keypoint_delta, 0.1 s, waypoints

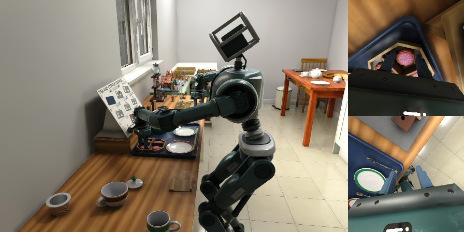R 166 538 1732, 0 100 0, 80 0 60, 49. L -186 643 1336, 2 100 2, -60 0 80, 49. Base. Camera 1411, -1 33 95, 100 2 0

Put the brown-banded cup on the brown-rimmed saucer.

R500500500 L500456498499500499499500499 B500500500
